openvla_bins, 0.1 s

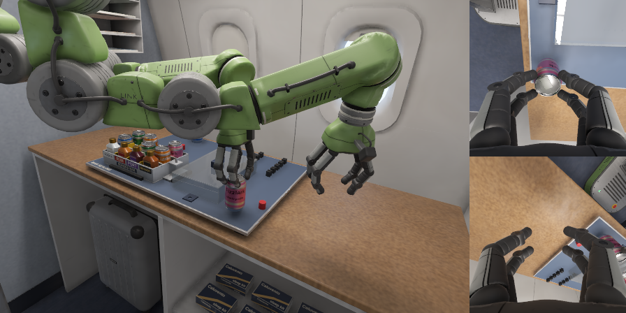R 212 58 585, -6 84 53, -100 -3 -7, 50, tips 18 -33 147, 18 33 146, -18 33 146, -18 -33 147. L 3 51 682, 2 94 34, 49 -30 82, 32, tips 19 24 146, 18 -24 146, -18 -25 146, -18 25 146. Base. Camera 435, 5 -92 -38

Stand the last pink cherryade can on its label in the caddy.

128 128 128 128 128 128 101 128 128 128 128 128 128 128 128 128 128 128 128 125 112 125 128 123 125 34 128 129 128 128 127 129 128 126 129 128 129 129 128 128 128
